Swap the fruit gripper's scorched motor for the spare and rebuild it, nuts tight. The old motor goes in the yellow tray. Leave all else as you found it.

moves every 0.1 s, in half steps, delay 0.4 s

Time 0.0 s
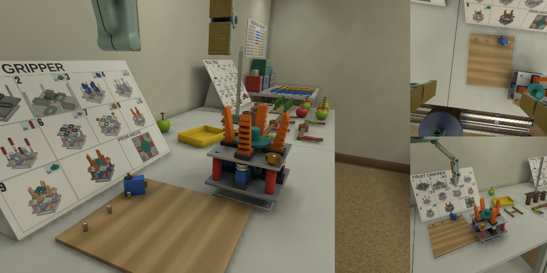C518 R493499319500600500545500590176e554343247

hold
B500498501
B500492504
B500484508
B500476512
B500468516
B499461519
B498454523
B498447526
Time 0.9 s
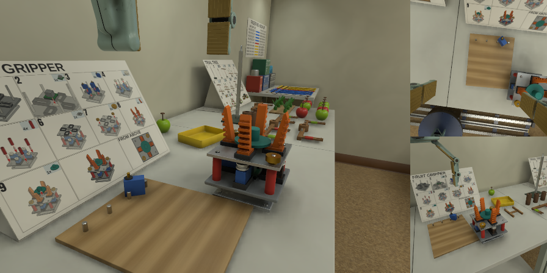C518 R493499320500600500543500590176e555343250

B497442529
B495437531
B493434532
B491431534
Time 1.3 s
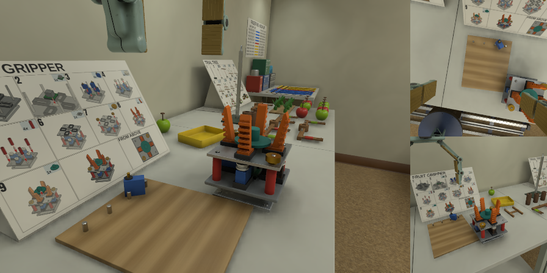C518 R491499327500600500538500593176e558343261

B489429535
B488428536
B486429535
B484430535
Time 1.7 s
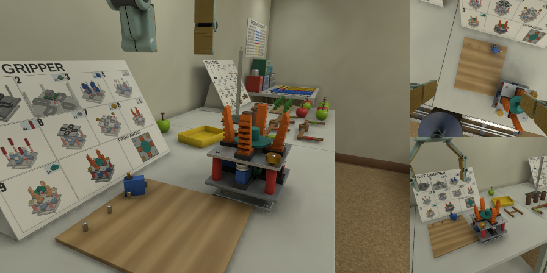C518 R490499336500600500529500596176e563343277

B483433534
B482436533
B481440531
B482445529
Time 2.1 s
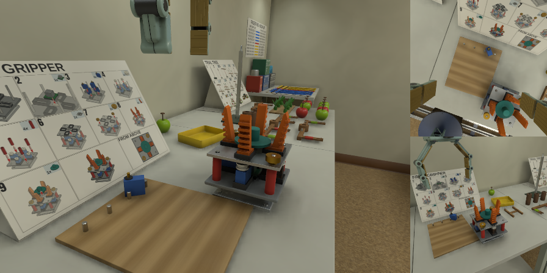C518 R491499346500600500520500598176e569343294

B483450526
B484457522
B485464519
B487471516
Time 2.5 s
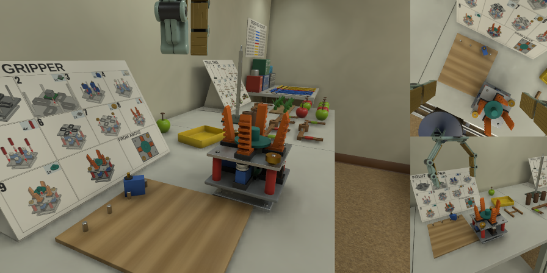C518 R493499353500600500510500599176e576343309

B490478513
B494485508
B497492504
hold
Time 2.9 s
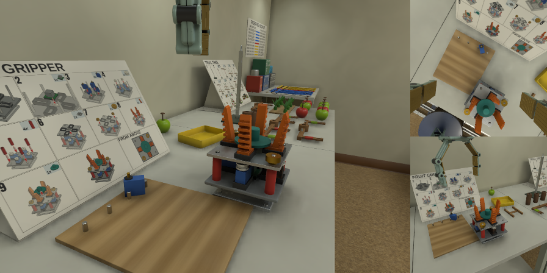C518 R495499358500600500504500600176e580343318

hold
hold
hold
hold
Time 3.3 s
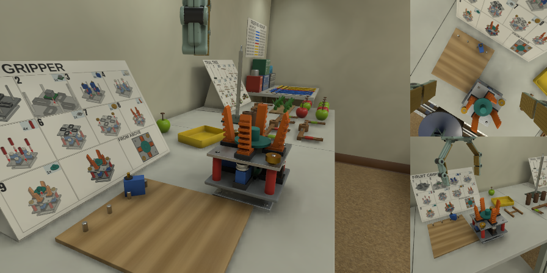C518 R495499359500600500502500600176e581343320

R508504509500518500460
R516508518500540500460
R525510530500564500460
R527512534500580500500
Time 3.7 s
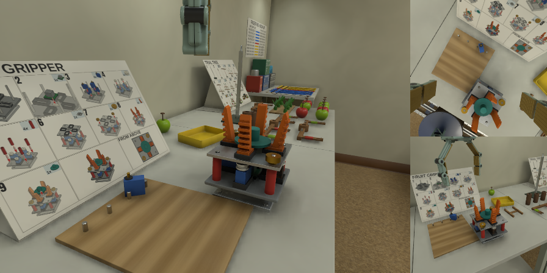C518 R495499359500600500502500600176e581343320

R530514537500586500460
R530516537500588500460
R531516535500588500460
R531518535501588498460
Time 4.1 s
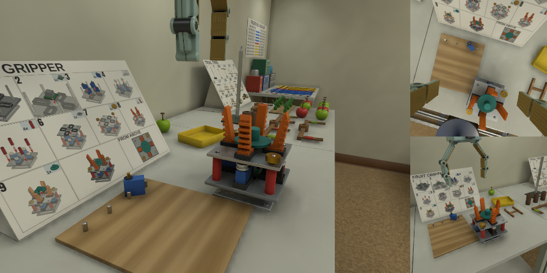C518 R500501364500600500543500590153e583343323

R529520534501590498460
R527520534501590498460
R527522534501590498460
R526524531500588500467
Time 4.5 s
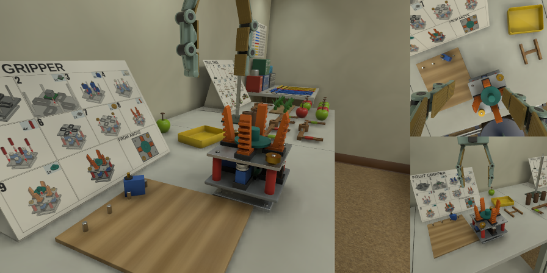C518 R506504371500600499588501547095e585344328

R526530528500588500500
R523532529503590500500
R518538525503590500500
R516542518501588498500
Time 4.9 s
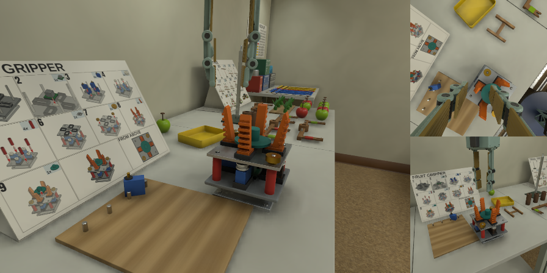C518 R511509378500600499599500483038e586345333

R513544516500586500500
R508546509500580500500
R505550504503556500500
R502552501503528500500
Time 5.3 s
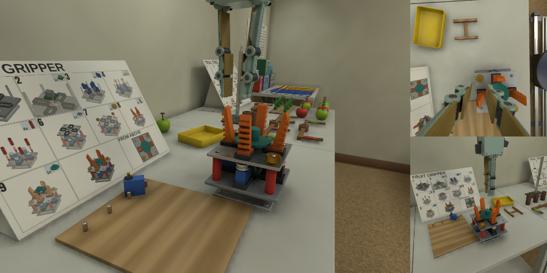C518 R516517383500600500569500427034e585349338

R500546500502510501500
R502534501
R500520500
hold
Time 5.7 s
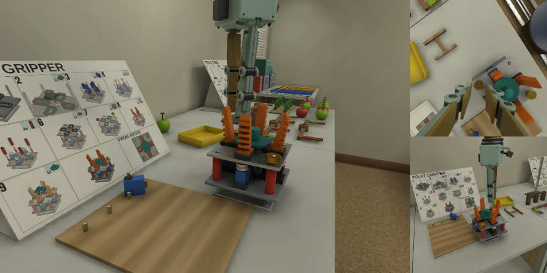C518 R517527385500600500533500406034e581354342

hold
hold
R501512498
R501522498
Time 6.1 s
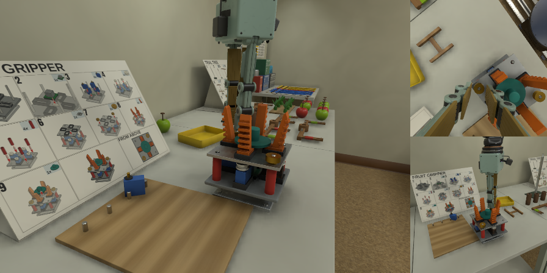C518 R517532385500600500532500405034e580356343

R501526498
R500522500
hold
R500506500
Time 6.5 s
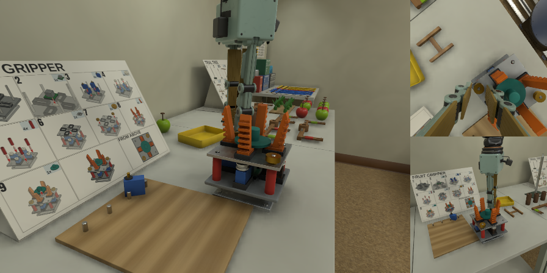C518 R517534385500600500532500405034e579358344

hold
hold
R500500500500500500466
hold
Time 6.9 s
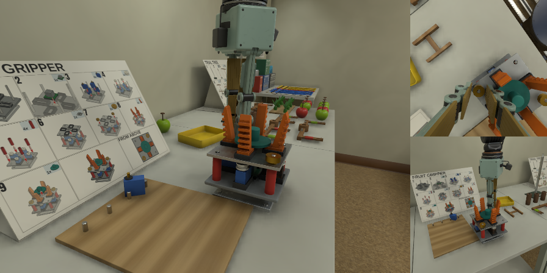C518 R517537385500600500532500405034e578359344

hold
hold
hold
hold
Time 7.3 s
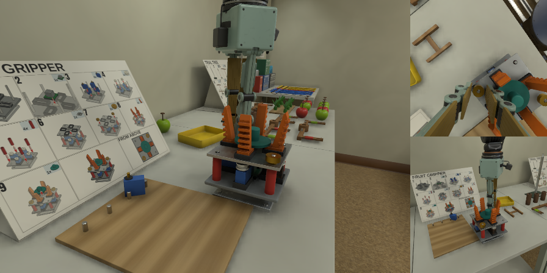C518 R517537385500600500532500405027e578359344

R500500500500494500500
R500500500500466500500
R500500500500436500500
R500500500500420500500
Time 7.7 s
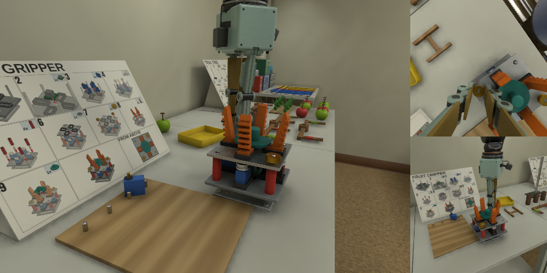C518 R517537385500600500532500405025e578359344

R500500500500416500500
R500500500500416500500
R500500500500416500500
R500500500500416500500
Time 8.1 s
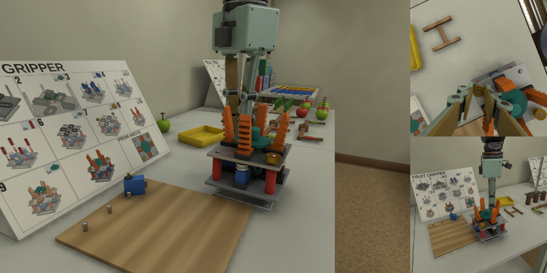C518 R517537385500600500565500424025e578359344

R500500500500416500500
R500500500500418500500
R500500500500418500500
R501500498500416500500
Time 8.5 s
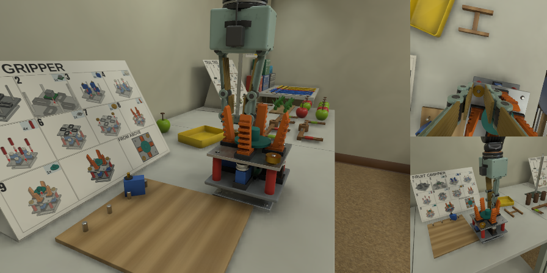C518 R517537385500600500597500475025e578359345

R501500498500416500500
R501500498500418500500
R503500500500418500500
R503500500500416500500
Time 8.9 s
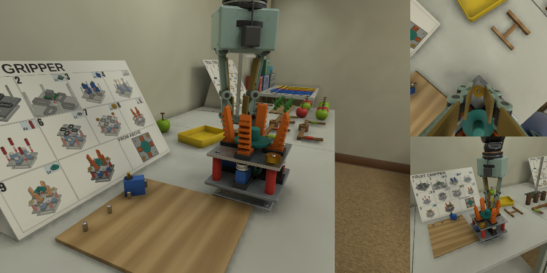C518 R517537385500600500594500534025e578359345

R503500500500416500500
R503500500500416500500
R503500500500416500500
R503500500500418500500
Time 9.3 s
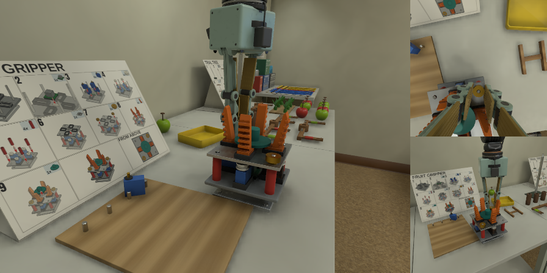C518 R517537385500600500558500581025e578359344

R503500500500418500500
R502500501501416498500
R502500501501416498500
R502500501500416500500
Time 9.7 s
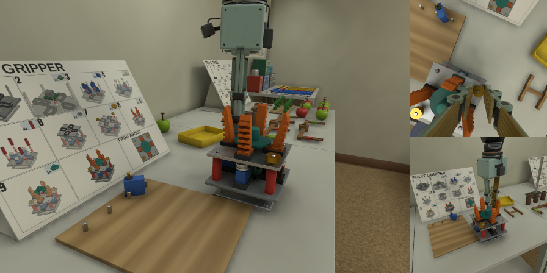C518 R517537385500600500502500600025e578359344

R502500501500416500500
R502500501500416500500
R502500501501418498500
R502500501501418498500
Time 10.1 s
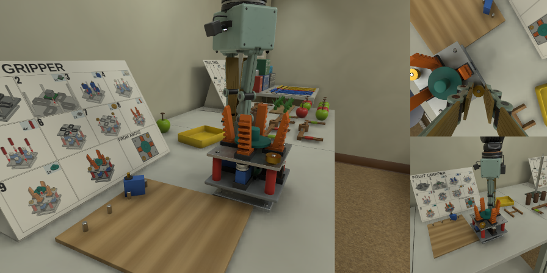C518 R517537385500600500444500583025e578359344

R502500501500416500500
R502500501500416500500
R502500501500418500500
R502500501502418501500
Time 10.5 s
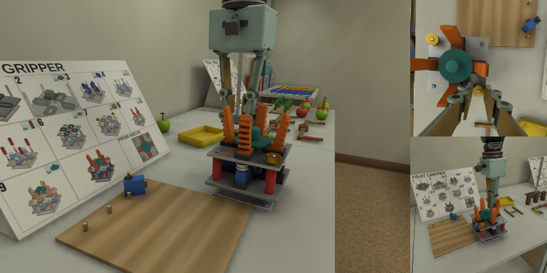C518 R517537385500600500407500537025e578359344

R502500501502416501500
R502500501500416500500
R502500501500426500500
R502500501500458500500
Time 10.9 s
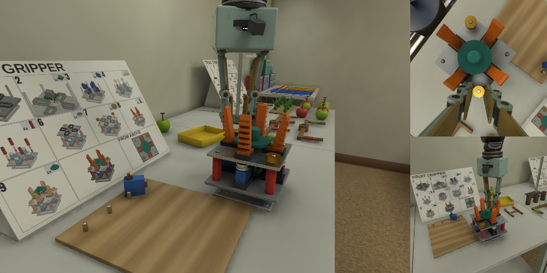C518 R517537385500600500403500478025e578359344

hold
hold
R502500501500504500510
R502500501500514500505
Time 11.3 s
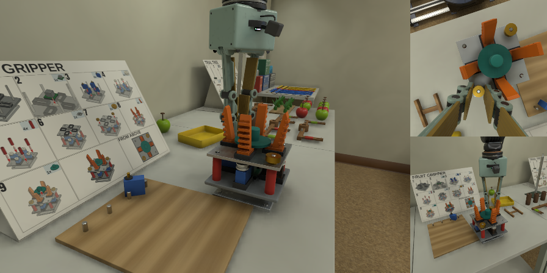C518 R517537385500600500425500434025e578359344

R500500503495548496500
R498500503488582493500
R498502503489596494500
R500502500495592493500
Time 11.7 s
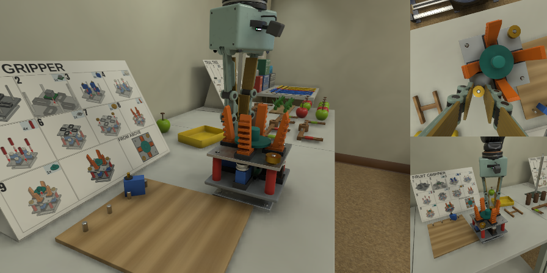C518 R517537385500600500423500436031e578359344

R501500498501588496500
R499500502502584494500
R502500501502582494500
R500500500502584494500
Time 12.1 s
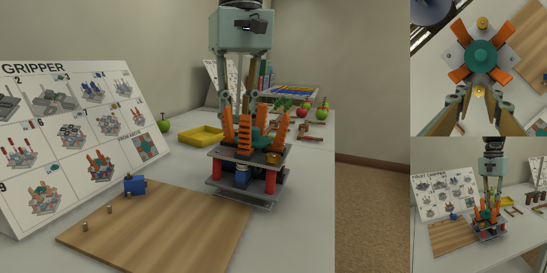C518 R517537385502600493400502492031e577362347

R500502500502586494500
R500498500502586494500
R500500500502586494500
R500500500502586494500
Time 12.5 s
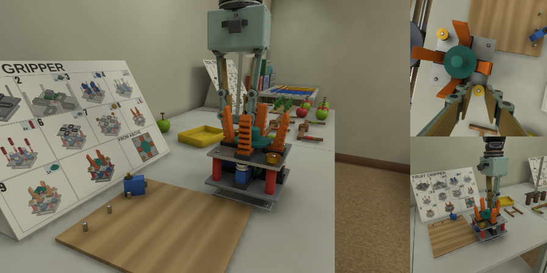C518 R517537385502600494414505551031e577362347

R500500500502586494500
R500500500501584496500
R500500500501584496500
R500500500502586494500
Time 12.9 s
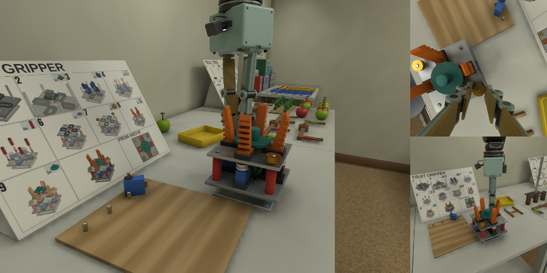C518 R517537385502600494460507592031e577362347

R500500500502586494500
R500500500502586494500
R500500500502586494500
R500500500502586494500
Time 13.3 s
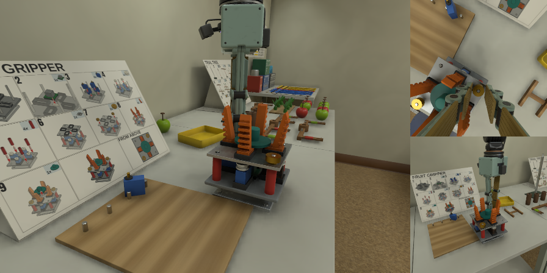C518 R517537385502600493521506598031e577362348

R500500500502586494500
R500500500502586494500
R500502500501584496500
R500500500501584496500
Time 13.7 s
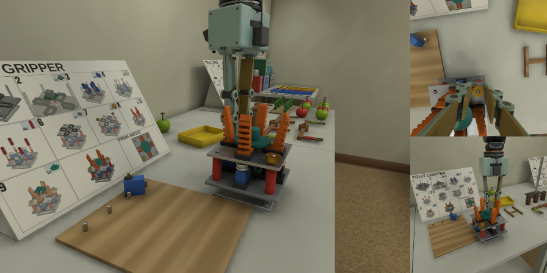C518 R517537385502600494575503567031e577362347

R500498500502586494500
R500500500502586494500
R500500500502586494500
R500500500501586496500
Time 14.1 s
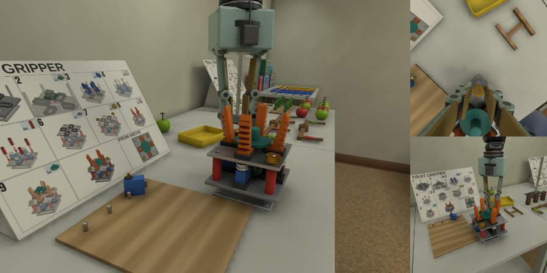C518 R517537385502600493599499511031e577362348

R498500499502586494500
R500500500502584494500
R500500500502584494500
R502500501501582496500
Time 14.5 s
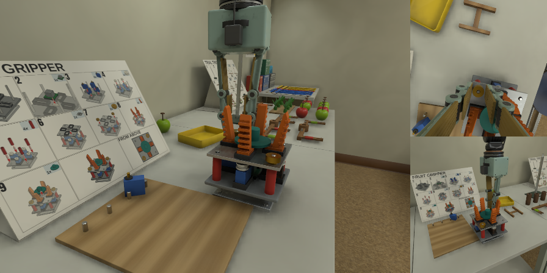C518 R517537385502600493587495451031e577362348

R500500500504578498500
R501500498508572499500
R500500497513568500500
R500498497510552500500
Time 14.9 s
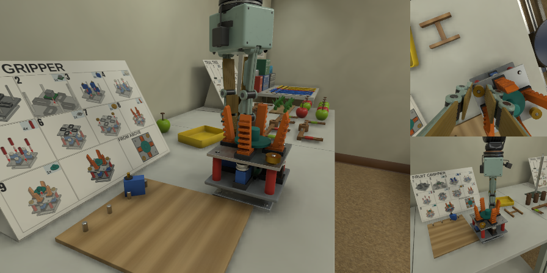C518 R517537385502600493543493410031e577362347

R498500499504526501500
hold
R500500500
hold
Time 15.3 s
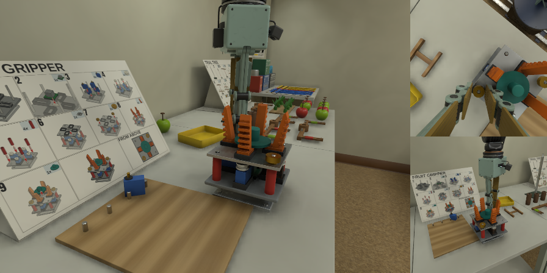C518 R517537385500600499496499400031e578360345

R500500500500498500469
R500500500500494500500
R500500500500474500500
R498498499500444500500
R500500500500422500500
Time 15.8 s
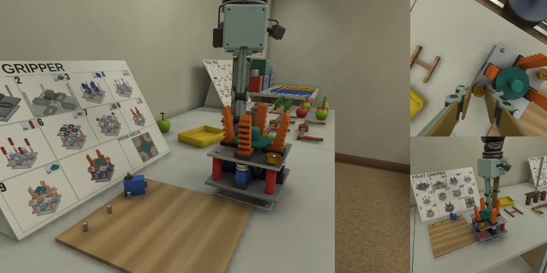C518 R517537385500600500494500400031e578359345

R500498500502414501500
R500498500502414501500
R500498500500414500500
R500500500500414500500
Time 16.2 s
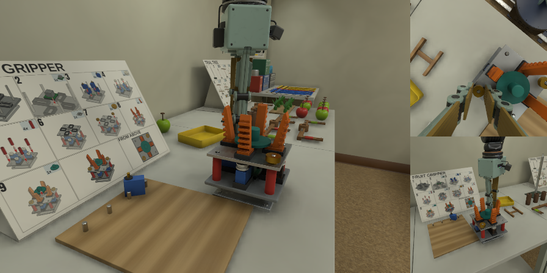C518 R517537385500600499521499402025e578359345

R500500500500414500500
R500500500500414500500
R500500500500414500500
R500500500500414500500
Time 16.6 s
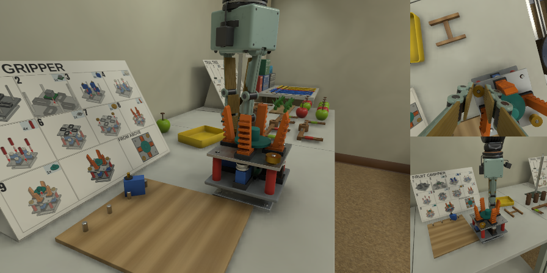C518 R517537385500600500574500433025e578359345

R500500500500414500500
R500498500500414500500
R500498500500414500500
R500498500500414500500
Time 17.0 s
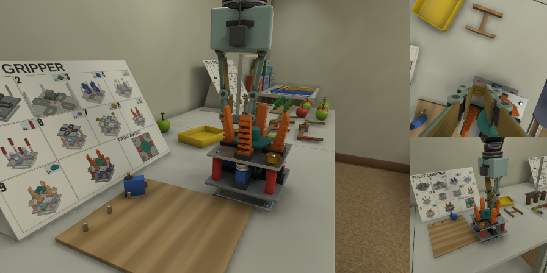C518 R517537385500600500599500489025e578359345

R500498500500414500500
R500500500500414500500
R500500500500414500500
R500500500500412500500
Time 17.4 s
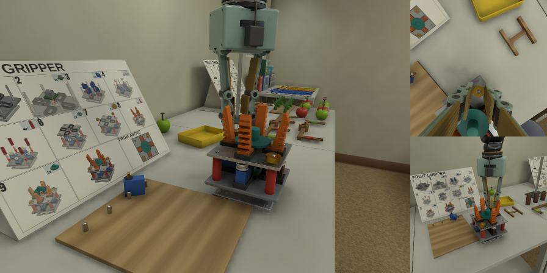C518 R517537385500600500587500549025e577359344

R500500500500412500500
R502500501499414502500
R502500501499416502500
R502498501500414500500
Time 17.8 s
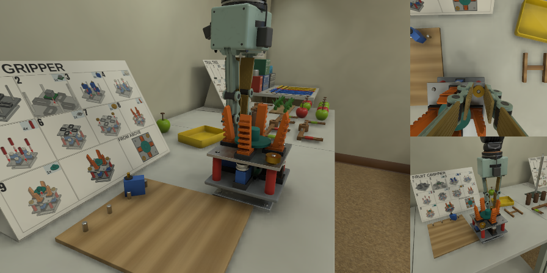C518 R517537385500600500542500591025e577359344

R500498500501414498500
R500498500501414498500
R502498501500414500500
R502498501500414500500
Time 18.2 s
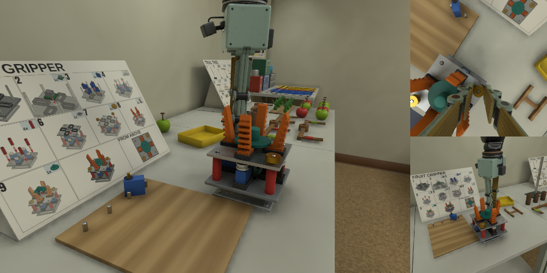C518 R517537385499600500481500598025e578359344

R502498501500414500500
R502498501500414500500
R502498501500414500500
R502500501500414500500
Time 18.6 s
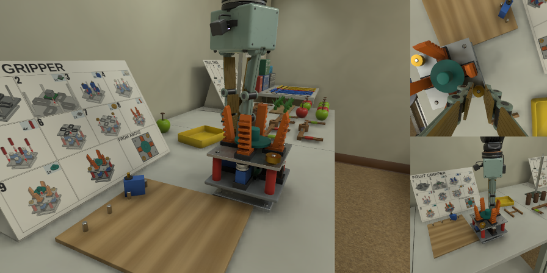C518 R517537385500600500427500568025e578359344

R502500501500414500500
R499498502500414500500
R499498502500414500500
R499498502500414500500
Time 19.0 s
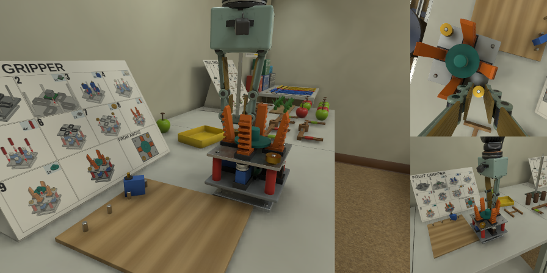C518 R517537384500600500401500513025e578359344

R500498503502434501500
R499500502502466501500
hold
hold
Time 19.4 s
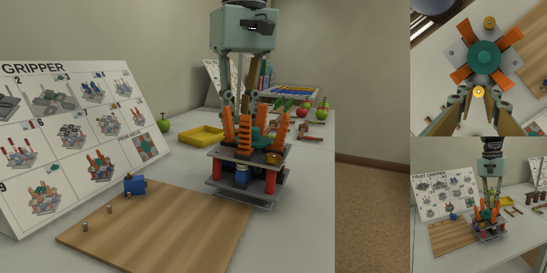C518 R517537385500600500412500452025e578359344

R500500500500500500500
hold
hold
hold
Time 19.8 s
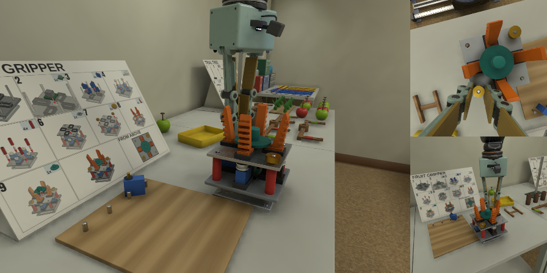C518 R517537384500600500426500433025e578359344

R500500500500506500510
R499500502498516499505
R499500502493548497500
R499500502489580494500
R500500503491594493500
R500500500495592493500
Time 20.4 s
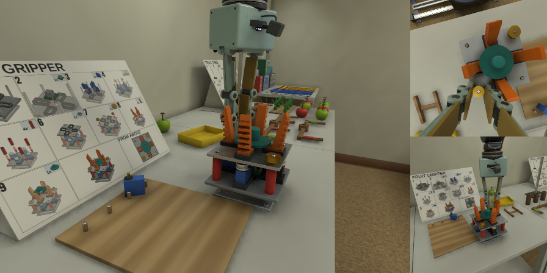C518 R517537385500600500423500437032e578359344

R499500502499588494500
R500500500502586494500
R502500501502586494500
R500502500502586494500
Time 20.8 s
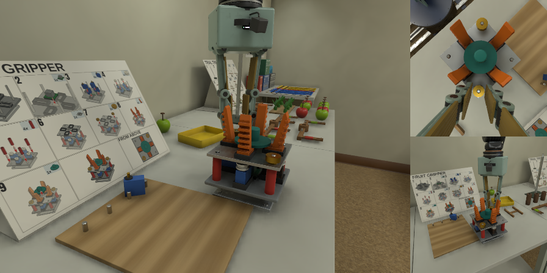C518 R517536385502600493400502493031e577362347

R500500500502586494500
R500500500502584494500
R500500500502584494500
R500500500502586494500
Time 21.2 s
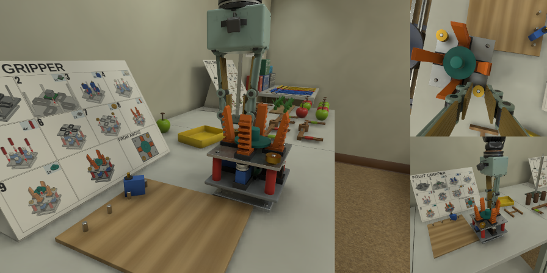C518 R517536385502600493415506553031e577362348

R500500500502586494500
R500500500502586494500
R500500500502586494500
R500500500502586494500
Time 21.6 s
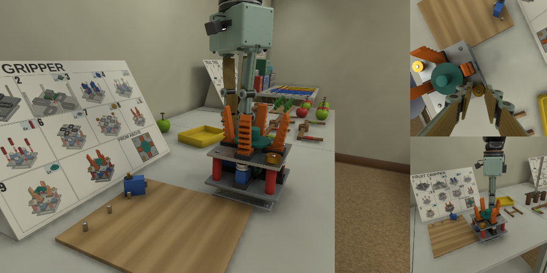C518 R517537385502600493461507592031e577362347

R501500498502586494500
R500500500502586494500
R500500500502586494500
R500500500502584494500
